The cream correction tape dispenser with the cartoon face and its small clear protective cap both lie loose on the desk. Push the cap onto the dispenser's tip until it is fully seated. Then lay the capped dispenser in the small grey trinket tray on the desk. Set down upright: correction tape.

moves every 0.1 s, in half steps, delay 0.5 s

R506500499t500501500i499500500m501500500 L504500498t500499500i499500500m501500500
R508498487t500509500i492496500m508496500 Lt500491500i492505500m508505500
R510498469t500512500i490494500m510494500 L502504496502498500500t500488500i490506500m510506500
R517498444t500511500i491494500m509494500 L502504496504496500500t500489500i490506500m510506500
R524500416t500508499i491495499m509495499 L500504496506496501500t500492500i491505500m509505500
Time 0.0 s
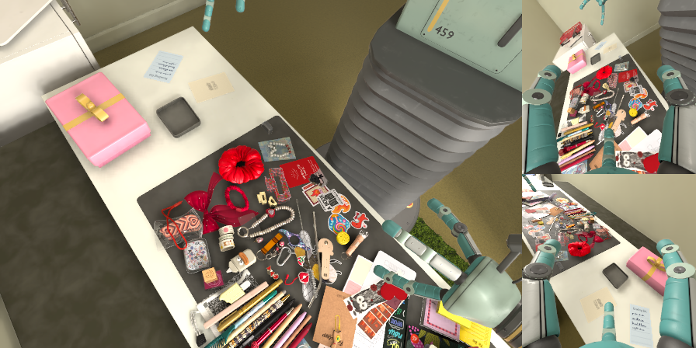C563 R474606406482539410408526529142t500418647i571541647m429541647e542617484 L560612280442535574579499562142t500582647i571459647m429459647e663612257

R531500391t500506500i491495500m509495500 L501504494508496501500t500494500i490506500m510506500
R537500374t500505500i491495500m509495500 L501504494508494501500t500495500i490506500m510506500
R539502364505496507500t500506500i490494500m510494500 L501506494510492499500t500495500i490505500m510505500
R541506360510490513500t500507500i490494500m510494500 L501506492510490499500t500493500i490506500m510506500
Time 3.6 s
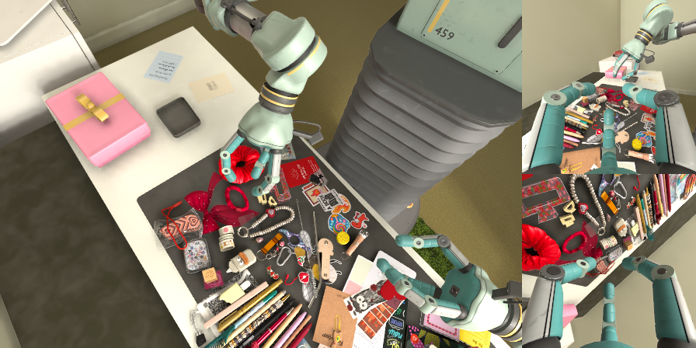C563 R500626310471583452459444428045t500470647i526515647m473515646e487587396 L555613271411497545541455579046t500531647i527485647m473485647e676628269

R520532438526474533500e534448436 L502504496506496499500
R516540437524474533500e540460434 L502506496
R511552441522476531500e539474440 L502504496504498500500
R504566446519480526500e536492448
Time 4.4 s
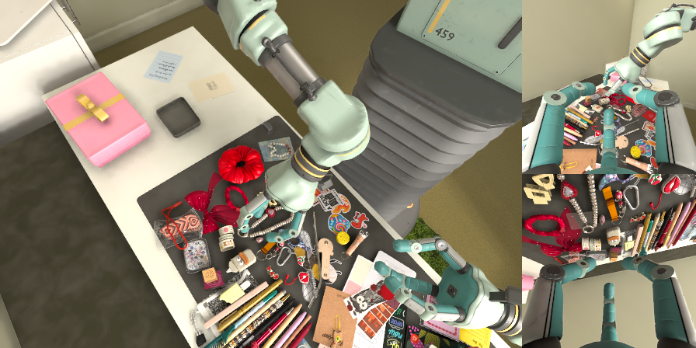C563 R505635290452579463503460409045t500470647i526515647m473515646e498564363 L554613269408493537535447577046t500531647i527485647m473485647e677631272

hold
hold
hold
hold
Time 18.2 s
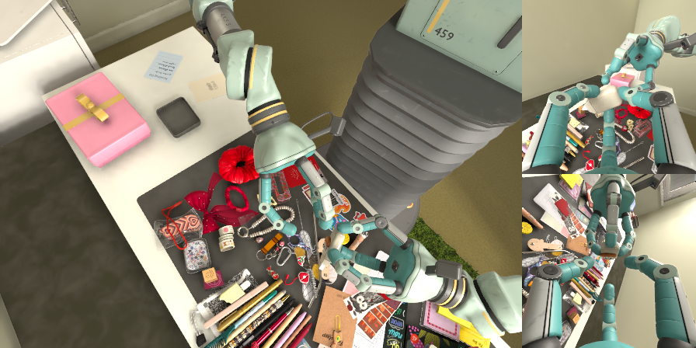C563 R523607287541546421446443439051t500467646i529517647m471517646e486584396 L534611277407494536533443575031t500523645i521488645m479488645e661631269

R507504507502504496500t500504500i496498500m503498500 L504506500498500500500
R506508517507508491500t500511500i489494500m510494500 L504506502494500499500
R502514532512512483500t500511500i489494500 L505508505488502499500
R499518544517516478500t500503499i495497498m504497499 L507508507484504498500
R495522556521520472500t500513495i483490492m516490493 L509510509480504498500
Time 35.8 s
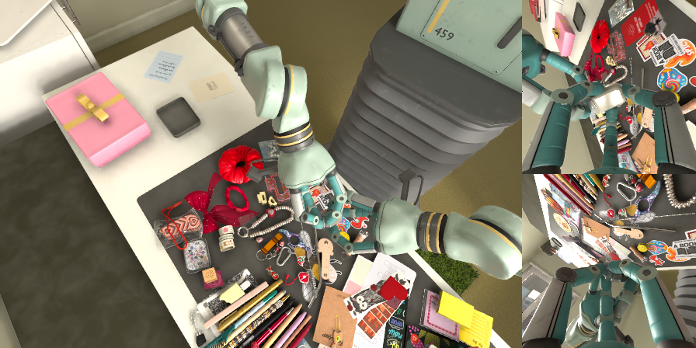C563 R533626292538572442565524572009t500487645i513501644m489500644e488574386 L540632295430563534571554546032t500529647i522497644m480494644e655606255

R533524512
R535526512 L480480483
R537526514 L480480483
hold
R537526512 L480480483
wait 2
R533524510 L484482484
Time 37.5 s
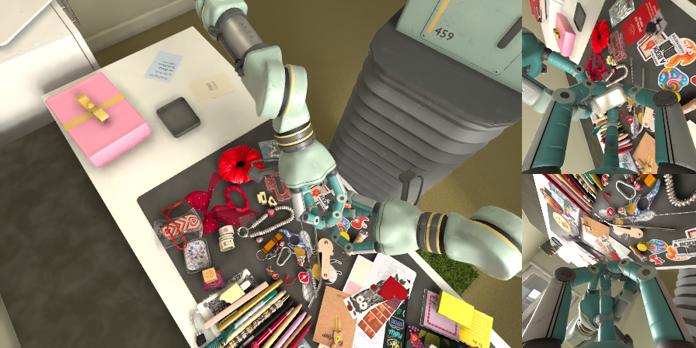C563 R533626293538572442565524572009t500486645i513500644m489500644e488574386 L540632294430563534571554546032t500530647i522499644m480495644e655606255

R502504498 L508502501m534515476
R500502496 L508504501t500468483i465514475m535516474
R502502496502500500500 L508504501
R502500498t500523484 Lt500471484i465517474m536518473
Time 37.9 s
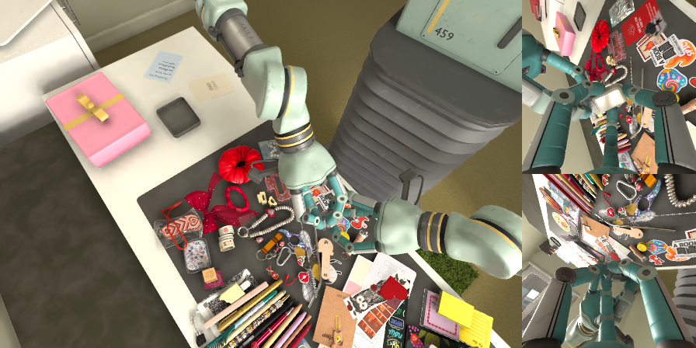C563 R533626292538573443564524573008t500487644i513500644m489501645e488574386 L541632295430563534570553547032t500529647i521497644m480494644e655606255

hold
Rt500522486i467484472
Lt500472486
hold
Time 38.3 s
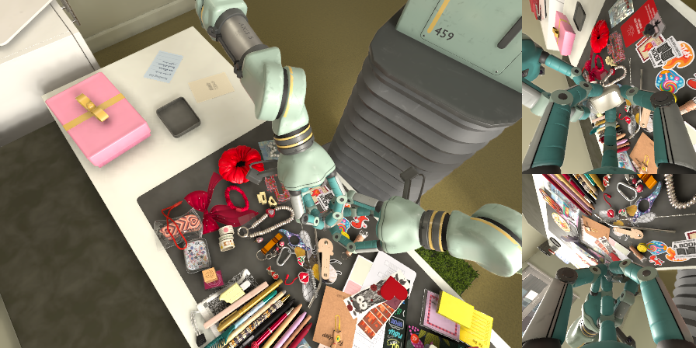C563 R532626292538573444564523573007t500489644i512502645m488503645e488574385 L541632295430563534570553547030t500525646i521494645m479491645e656606255

L504504498t500485494i480510489m520511489
Lt500500499i499500500m501500500
Lt500501500i501500500m499499500
Rt500521487i468485472m532484472 Lt500503500i502499500m498499500
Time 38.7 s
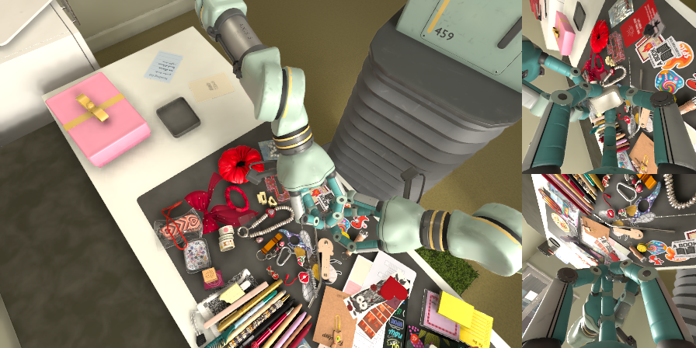C563 R532626292538573444564523574007t500490644i512503645m488503645e488574385 L542632295430563534570553547030t500525645i521493645m479491645e656606255

Lt500504500i502499500m498499500
Lt500507500i506495500m494496500
Lt500505501i506493501m494495501
Rt500521487i468485473m531485473 Lt500504501i505493501
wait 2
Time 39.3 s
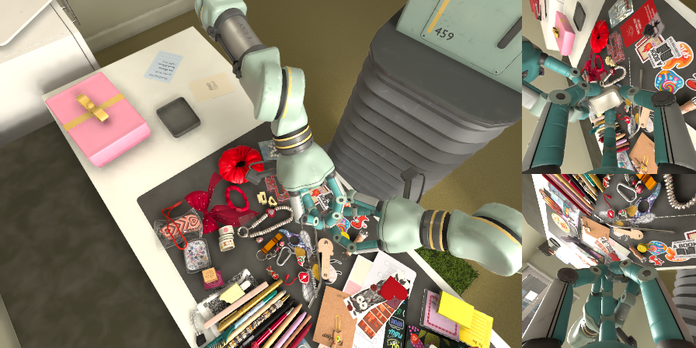C563 R532626292538573444564523573007t500489644i512503645m488503645e488574385 L542632295430563534570553547035t500526646i523492645m477489646e656606255

Lt500501500i500498500
Lm500499500
Rt500520488i469486474m531485474
hold
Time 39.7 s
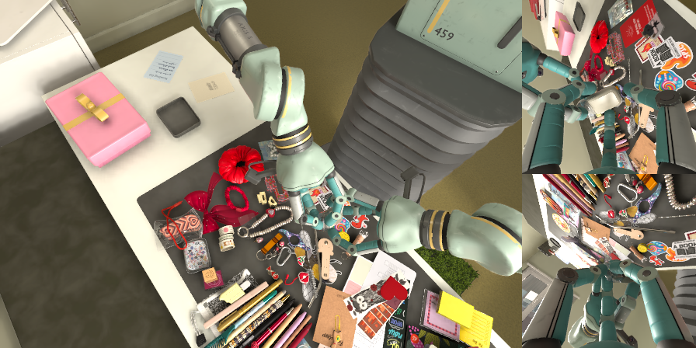C563 R532626292538573444564523573008t500489644i512502645m488503645e488573385 L542632295430563534570553547049t500533646i529486646m471484646e656606255

hold
L506500497
R500498496 L509498495
R487490492 L511496493
R468486500498498504500 L513494493
R447488522493496509500 L515492494
R431494552488492517500 L515492492
R422502579483490522500 L517490492
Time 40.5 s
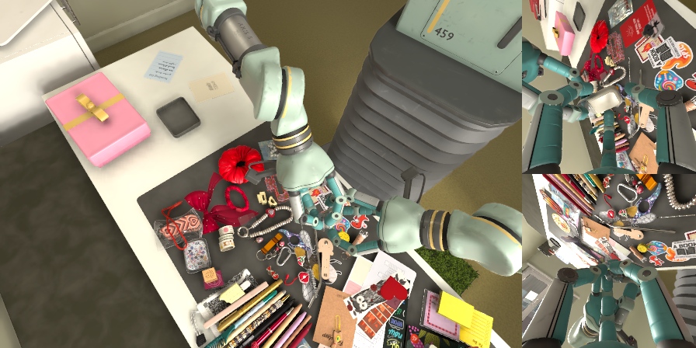C563 R532626292538573444564523573008t500489644i512502645m488503645e488573385 L542632295430563534570553547052t500534647i529483646m471483647e656606255

R418508597481488526500 L519488492
R417512603481488528500e490518668 L521486490
R419514605481488528500e500516665 L524486489
R421514603481488528500 L524488487
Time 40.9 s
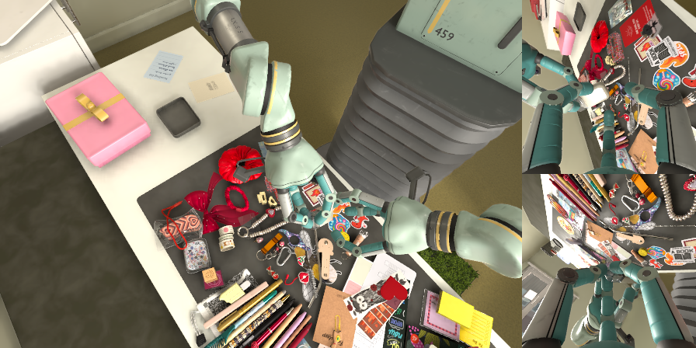C563 R525624292537573443562526574008t500489644i512502645m488503645e487573387 L543631294430563534570553547052t500534647i529483646m471483647e658605254

R421514603479486528500 L522488486
R419512603479486528500 L520488486
R417512603479486528500 L517488490
R417512603481488526500 L517490492
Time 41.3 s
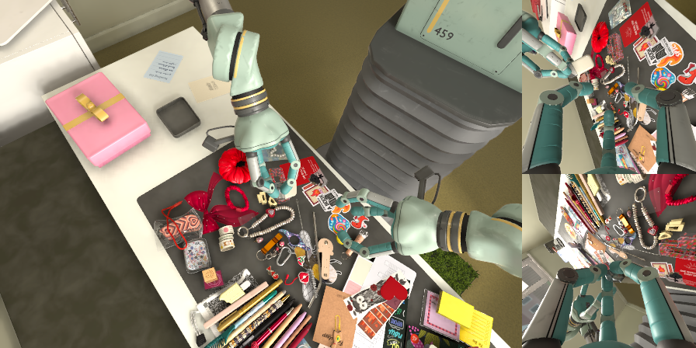C563 R510625308530571437553543573008t500489644i512502645m488503645e484574407 L546628293430563533570553547052t500534647i529483646m471483647e660603254

R417512603481488528500t500519488i468486473 L515494492
R417512603481488528500 L515496492
R415512603481488528500 L513496491
R415512603479488528500
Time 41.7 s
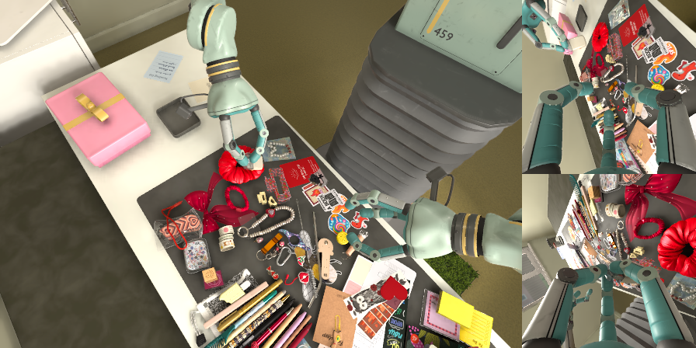C563 R496626325525567430539559570008t500489644i512502645m488503645e486576429 L549626292430563533570553547052t500534647i529483646m471483647e664601253

R415512603479488528500 L509500495
R415512603479488528500
R415514601481488528500 L504502497
R418520599481488528500
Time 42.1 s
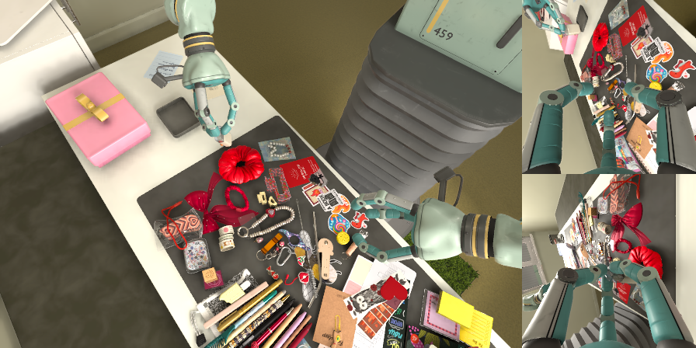C563 R482628340520562424526571566008t500489644i512502645m488503645e492578448 L551624291430563533570553547052t500534647i529483646m471483647e666600253

R429532584483490524500
R450552563486492518500
R473560537490494513500
R492558515e478532461
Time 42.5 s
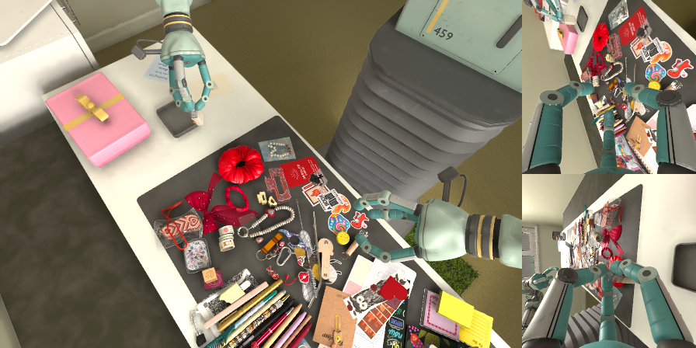C563 R465630359516554418509582556008t500489644i512502645m488503645e498577460 L552623291430563533570553547052t500534647i529483646m471483647e667599253

R502542502
R506524497
hold
hold
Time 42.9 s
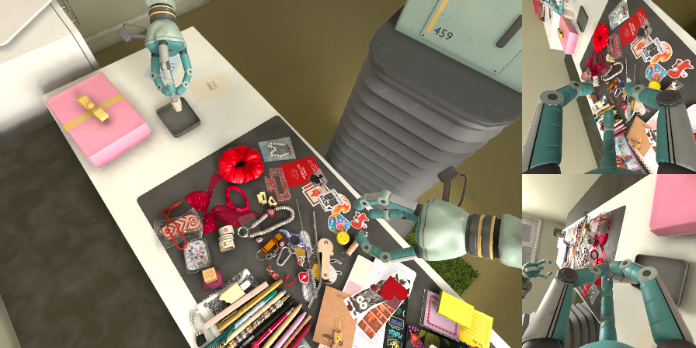C563 R453636373514548413495588548008t500489644i512502645m488503645e500578463 L552623291430563533570553547052t500534647i529483646m471483647e667599253

hold
Rt499519489i468485472
hold
R506504499500500498500
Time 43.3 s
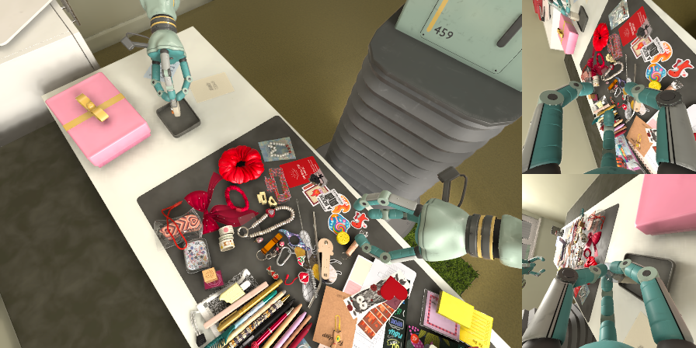C563 R452642374514547413493588546008t500489644i512502645m488503645e499580461 L552623290430563533570553547052t500534647i529483646m471483647e667599253

R504510500498502496500
R502518502495504491500
R502522502495504489500
R502522500495504491500
R504518500t499518490i468486473
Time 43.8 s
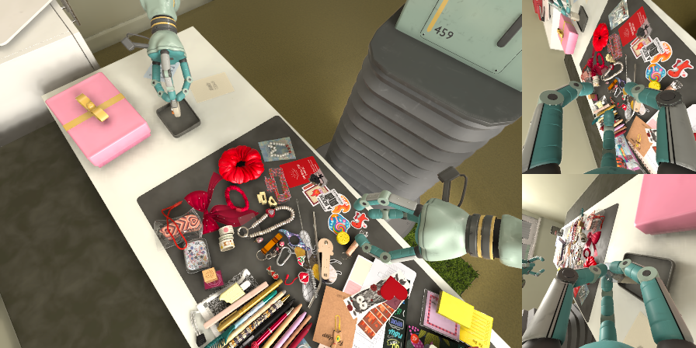C563 R452643374514547413493588546008t500489645i512502645m488503645e499580461 L552623290430563533570553547052t500534647i529483646m471483647e667599253

R506514499
R508512499500500498500
Rt499518489i469486473m530486475
L504504497
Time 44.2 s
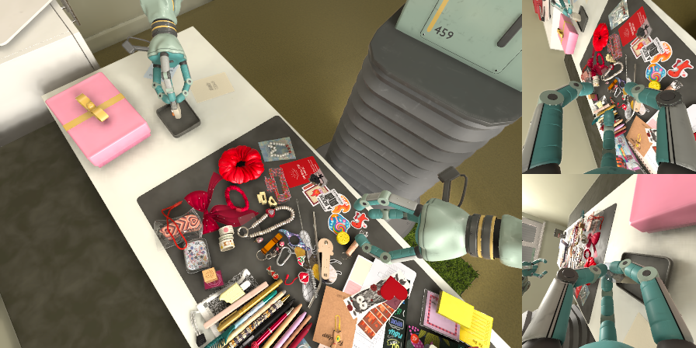C563 R451645375514544411498590544008t500489645i512502645m488503645e498581460 L552623290430563533570553547052t500534647i529483646m471483647e667599253

Rt499518490i469486474m530487476
Rt499518490
Rt499518490
Rt499518490
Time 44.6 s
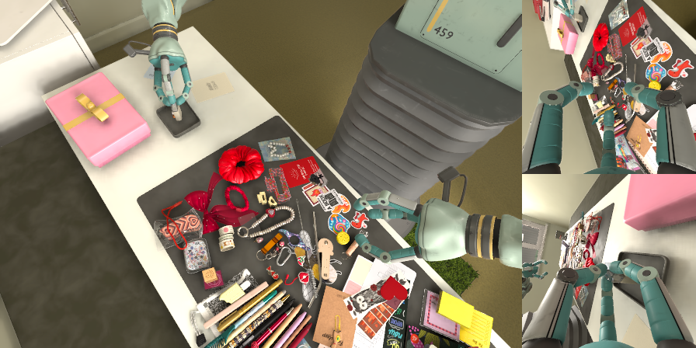C563 R451647375514542411499590543008t500489645i512502645m488503645e498583458 L552623290430563533570553547052t500534647i529483646m471483647e667599253

hold
hold
R504500497
Rt499517490i470487475m529487477
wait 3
R508502497
R508504497
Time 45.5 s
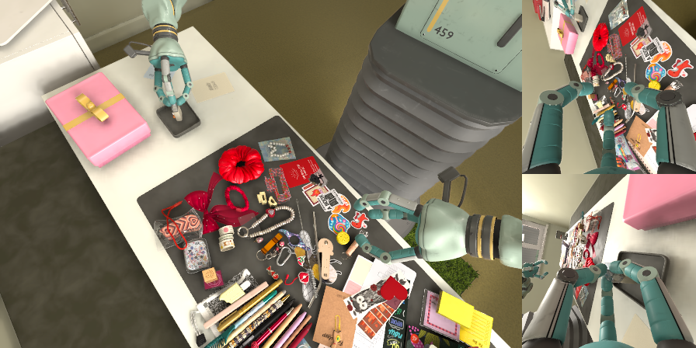C563 R451648375514542410500590543008t500488645i512502645m488503645e498583458 L552623290430563533570553547052t500534647i529483646m471483647e667599253

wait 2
R506504499
hold
Rt499518489m529487476
hold
R506500497
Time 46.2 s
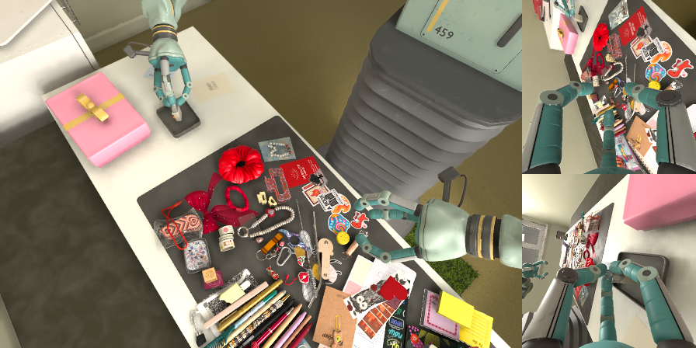C563 R451648375514542410500591542008t500488645i512502645m488503645e498583458 L552623290430563533570553547052t500534647i529483646m471483647e667599253

Rt499518490
hold
hold
hold
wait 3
